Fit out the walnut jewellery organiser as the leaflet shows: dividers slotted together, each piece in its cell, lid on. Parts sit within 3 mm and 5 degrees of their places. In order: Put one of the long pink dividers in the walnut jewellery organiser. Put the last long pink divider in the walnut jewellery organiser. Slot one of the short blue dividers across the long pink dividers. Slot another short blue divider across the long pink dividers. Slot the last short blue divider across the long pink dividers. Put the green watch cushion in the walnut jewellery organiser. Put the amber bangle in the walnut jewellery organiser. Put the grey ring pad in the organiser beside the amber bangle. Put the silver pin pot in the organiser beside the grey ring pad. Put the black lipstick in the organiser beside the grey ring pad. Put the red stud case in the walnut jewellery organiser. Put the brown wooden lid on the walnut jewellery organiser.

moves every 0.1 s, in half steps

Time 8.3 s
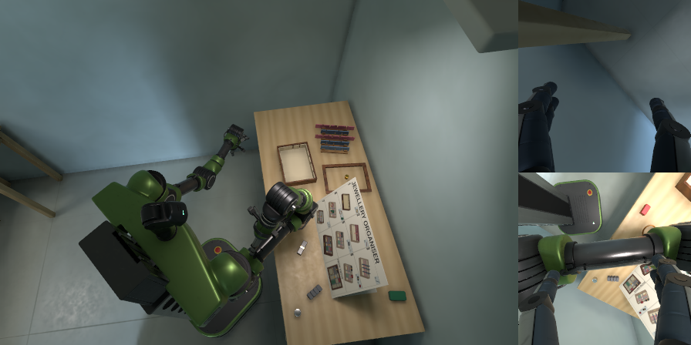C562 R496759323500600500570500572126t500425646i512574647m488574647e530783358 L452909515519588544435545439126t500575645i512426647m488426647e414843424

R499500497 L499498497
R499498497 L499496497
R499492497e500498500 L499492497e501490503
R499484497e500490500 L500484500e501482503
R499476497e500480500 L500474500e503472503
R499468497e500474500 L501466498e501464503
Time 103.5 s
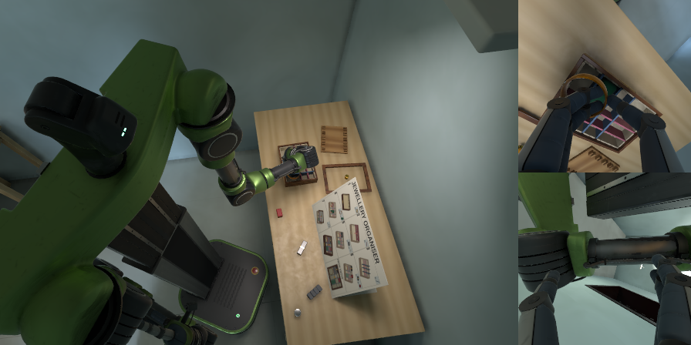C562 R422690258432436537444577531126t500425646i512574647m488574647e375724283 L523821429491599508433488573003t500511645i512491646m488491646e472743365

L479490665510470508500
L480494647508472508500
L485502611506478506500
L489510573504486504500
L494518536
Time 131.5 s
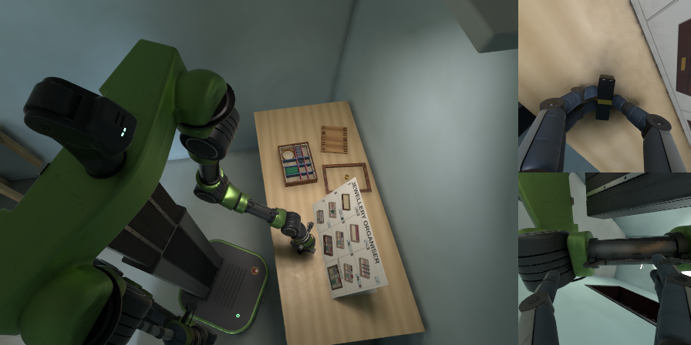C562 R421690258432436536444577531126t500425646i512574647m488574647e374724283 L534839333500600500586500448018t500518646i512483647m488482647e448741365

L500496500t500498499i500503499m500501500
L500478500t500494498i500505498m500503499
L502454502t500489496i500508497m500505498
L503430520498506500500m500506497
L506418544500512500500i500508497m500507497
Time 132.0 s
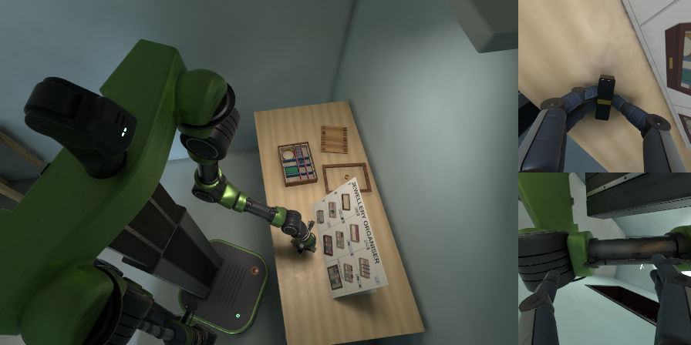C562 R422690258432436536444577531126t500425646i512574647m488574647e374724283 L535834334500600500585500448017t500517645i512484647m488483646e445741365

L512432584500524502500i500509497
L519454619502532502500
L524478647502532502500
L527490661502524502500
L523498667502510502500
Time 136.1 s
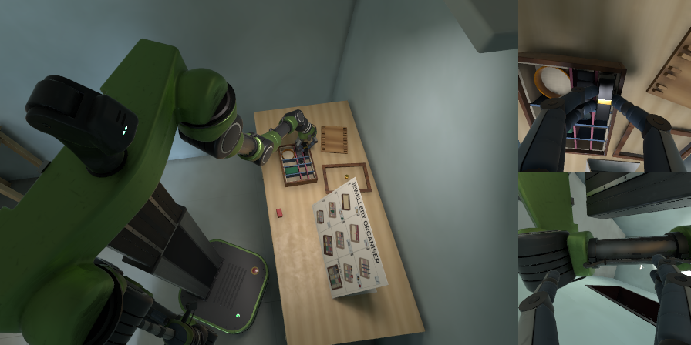C562 R422689259432436537444577531126t500425646i512574647m488574647e375724283 L546830459501600491599501517018t500518645i512483647m488482646e488732397

Lt500503500i500497500m500497500
Li500497500m500497500
Lm500498500
Lt500502500m500500499
Lm500501500
Lt500502500
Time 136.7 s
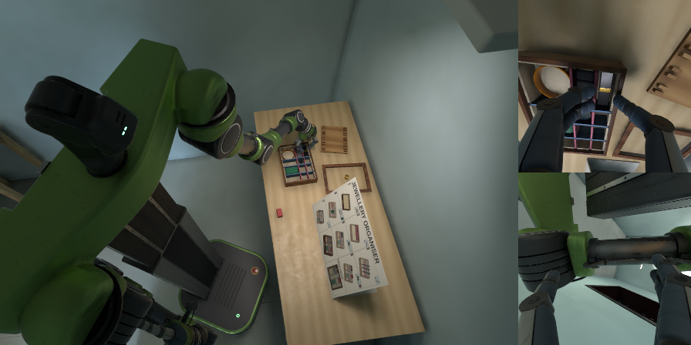C562 R422690259432436536444577531126t500425646i512574647m488574647e375724283 L546830459501600490599501517025t500521645i512479647m488480646e488732397

hold
Li500499500
L498494498t500505500i500495500m500496500
L498476498t500508500i500494499m500494500
L496456492502506500500t500506500m500494500
L480450459502528500500t500502501i500497500
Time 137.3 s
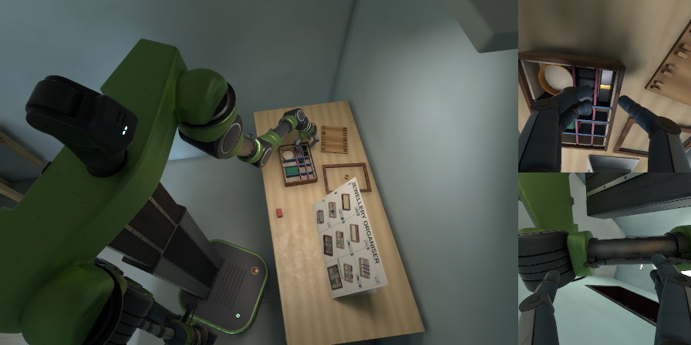C562 R422690259432436537444577531126t500425646i512574647m488574647e375724283 L546826458501600491599500515037t500528645i512474646m488474646e487733395

L464454419504556500500
L447468382504582500500
L438476363506598498500
L432482353506606498500
L429486349506610496500
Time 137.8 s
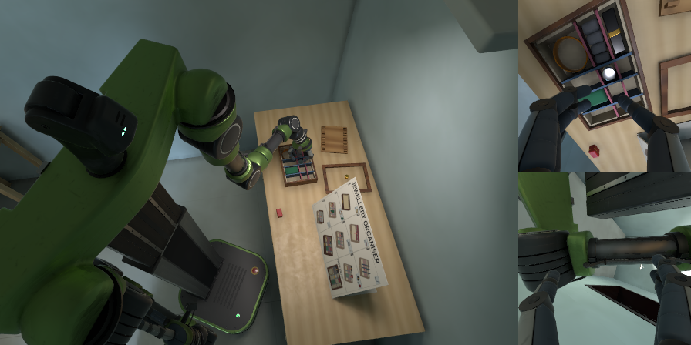C562 R422690258432436536444577531126t500425646i512574647m488574647e375724283 L535820435498600496591501459038t500528646i512473647m488473646e476741377

L429486347504610496500
L431486349502610496500
L434488357502604496500
L438488371500594496500
L451492394500576496500
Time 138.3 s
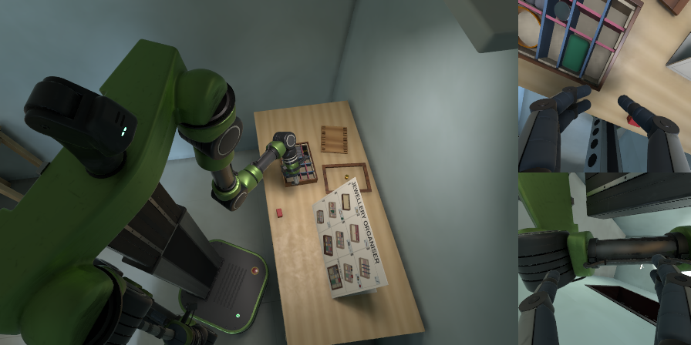C562 R421690258432436536444577531126t500425646i512574647m488574647e374724283 L522818407499600500542501409038t500528646i512473647m488473646e464743358

L465494423498556498500
L478496455498534498500
L489498478498516500500
hold
hold
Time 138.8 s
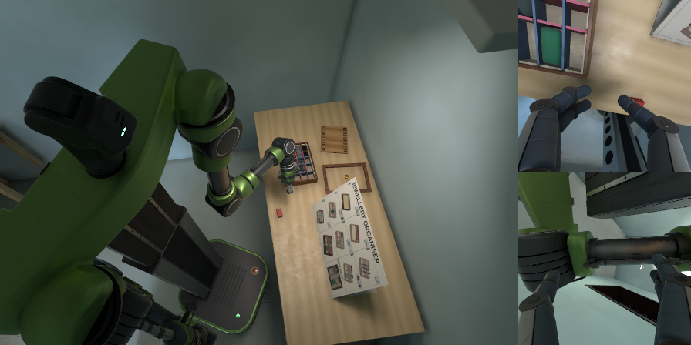C562 R421690258432436536444577531126t500425646i512574647m488574647e374724283 L519817400500600500524500403038t500528646i512473647m488473646e459743353

hold
hold
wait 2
B500507497
B499520492
B497533486
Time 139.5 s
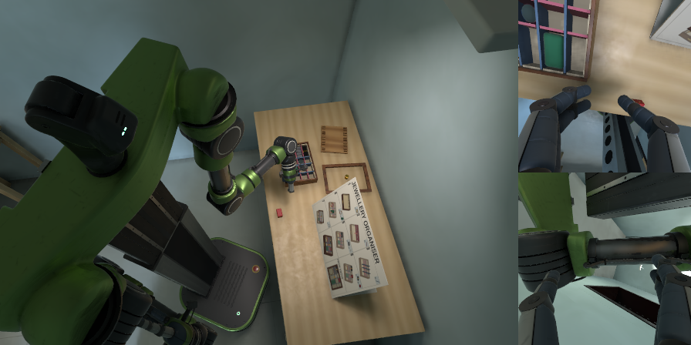C562 R421690261433436537445577532126t500425646i512574647m488574647e375724287 L521816402500600500522500403038t500528646i512473647m488473646e461743356

B496544482
B496552479
B496556477
B496554477
L499498494 B496550479
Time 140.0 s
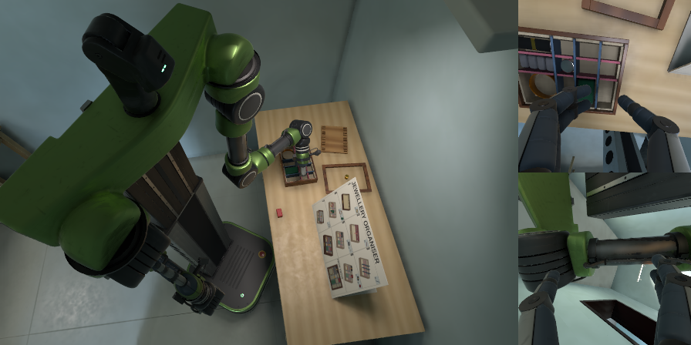C562 R427689292436436543447577536126t500425646i512574647m488574647e382724317 L537817423500600499514499401038t500528646i512473647m488473646e473743379

B497542482
B498531486
B499518492
hold
hold
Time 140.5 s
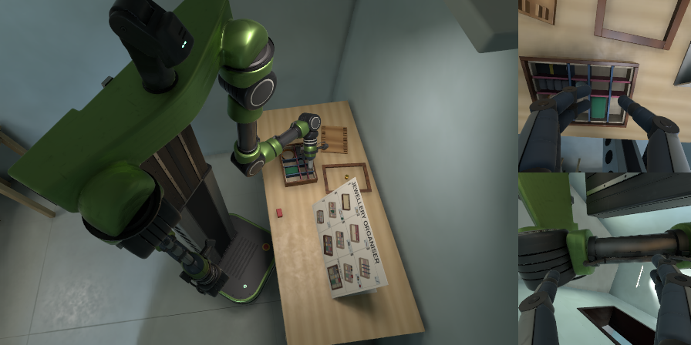C562 R430689303438436545448577538126t500425646i512574647m488574647e387724334 L545817429500600499511499401038t500528646i512473647m488473646e479743391

hold
hold
hold
hold
hold
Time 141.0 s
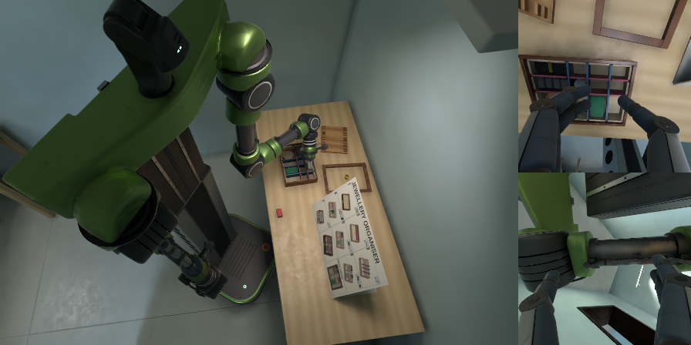C562 R429690302438436545448577538126t500425646i512574647m488574647e386724332 L544817429500600500511500401038t500528646i512473647m488473646e479743391

hold
hold
hold
L492504477500514502500
L486510456501530504500
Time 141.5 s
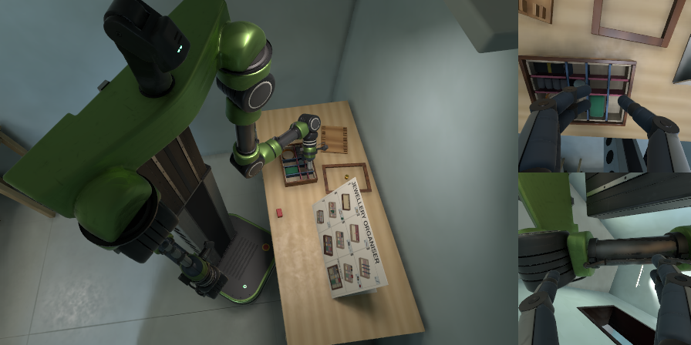C562 R429690301438436545448577538126t500425646i512574647m488574647e386724332 L544817427500600500508500400038t500528646i512473647m488473646e479743391

L476520421501552508500
L467526392502572510500
L456532368504588511500
L446532353504598511500
L437532349506604509500
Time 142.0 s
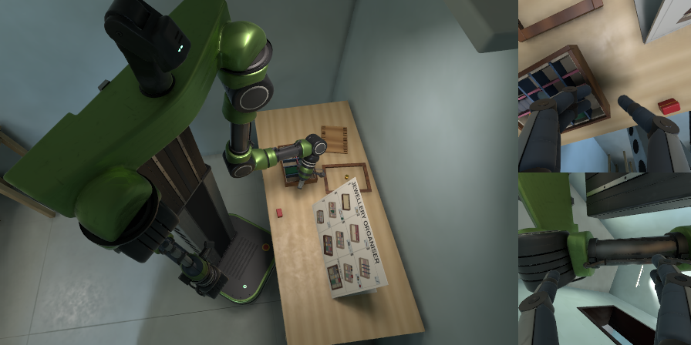C562 R429690302438436545448577538126t500425646i512574647m488574647e386724332 L536823404493600505456501410038t500528646i512473647m488473646e471742390

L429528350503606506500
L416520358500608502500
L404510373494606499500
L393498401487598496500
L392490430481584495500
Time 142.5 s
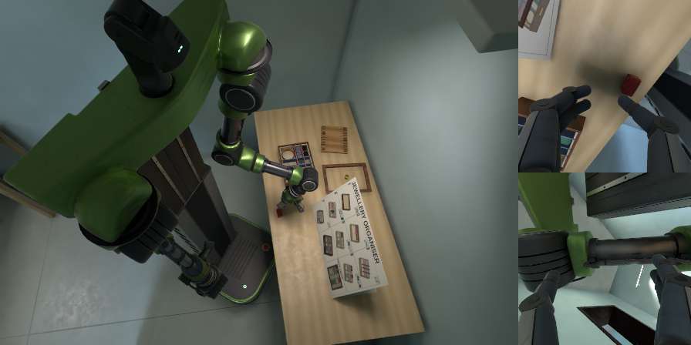C562 R429690301438436545448577538126t500425646i512574647m488574647e386724332 L519826379498600507408501462038t500528646i512473647m488473646e460740402

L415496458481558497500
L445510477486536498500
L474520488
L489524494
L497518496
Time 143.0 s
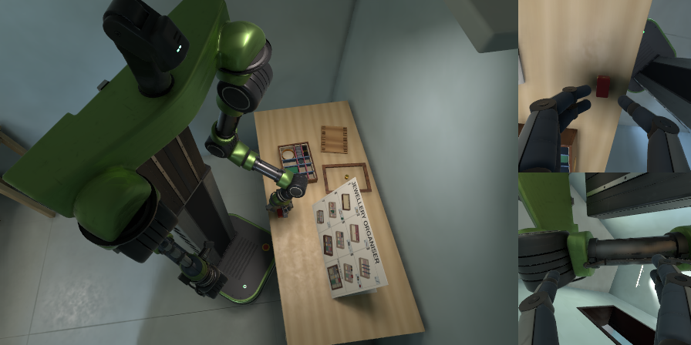C562 R429690302438436545449577538126t500425646i512574647m488574647e386724332 L510828375500600500402500482038t500528646i512473647m488473646e455737409

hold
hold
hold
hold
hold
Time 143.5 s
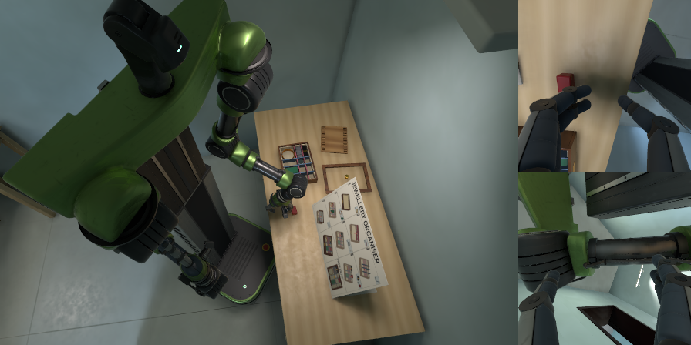C562 R429690302438436545449577538126t500425646i512574647m488574647e386724332 L510829374500600500402500482038t500528646i512473647m488473646e456737409

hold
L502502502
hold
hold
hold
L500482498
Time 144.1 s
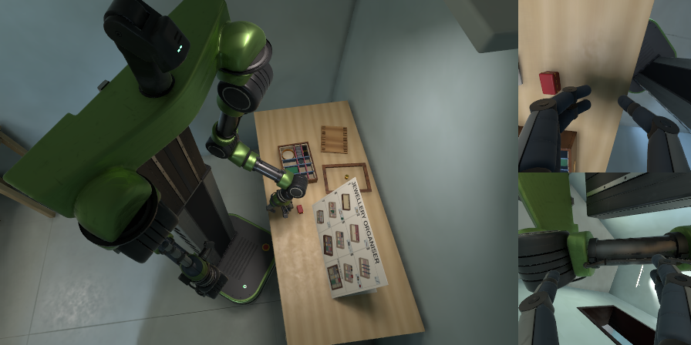C562 R429690302438436545448577538126t500425646i512574647m488574647e386724332 L510829375500600500402500482038t500528646i512473647m488473646e456737409

L503466493
L516464467500504500500
L529472436500508500500
L540484414500510500500
L541492408500510500500
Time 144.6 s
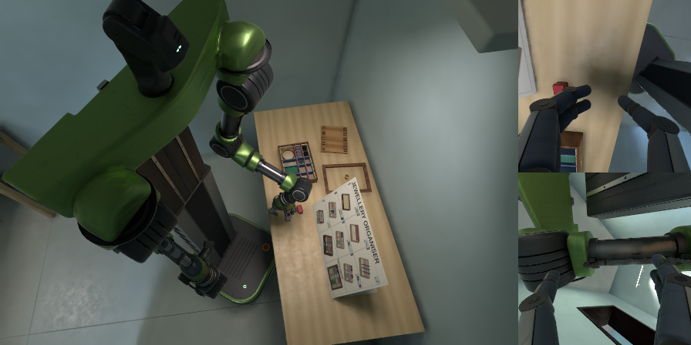C562 R429690302438436545449577538126t500425646i512574647m488574647e386724332 L514824367500600500401500485038t500528646i512473647m488473646e461739410

L535496421
L526498441498506500500
L514498465
hold
hold
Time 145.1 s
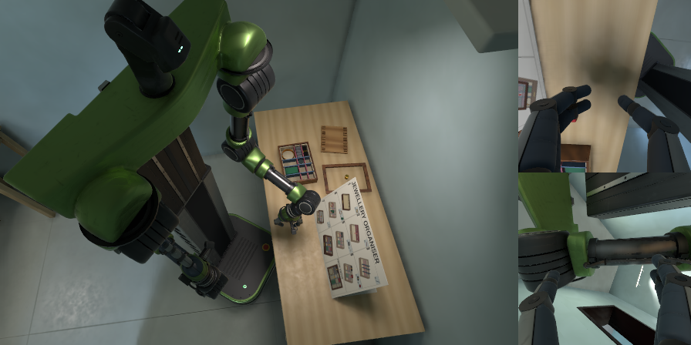C562 R429690301438436545448577538126t500425646i512574647m488574647e386724332 L519823356500600500401500489038t500528646i512473647m488473646e471741407

L502500498500500500500
L502500500
hold
B499501501
B496508507
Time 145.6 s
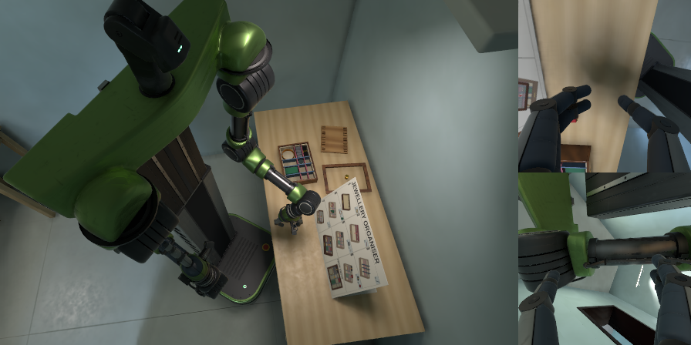C562 R429690301438436545448577538126t500425646i512574647m488574647e386724333 L519823356500600500401500489038t500528646i512473647m488473646e471741407

B489520519
B481533531
B475542540
B472547544
B472547543
